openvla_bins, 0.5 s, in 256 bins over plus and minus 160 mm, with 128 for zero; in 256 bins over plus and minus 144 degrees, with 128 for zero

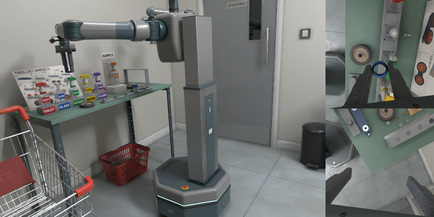R -82 -579 2153, 7 96 26, -27 -23 93, 125. L -613 -249 1606, 8 96 27, -91 -3 41, 36. Base. Camera 1222, -8 -96 -26

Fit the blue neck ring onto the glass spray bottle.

128 128 128 128 128 128 250 90 176 114 128 128 128 61 128 128 128
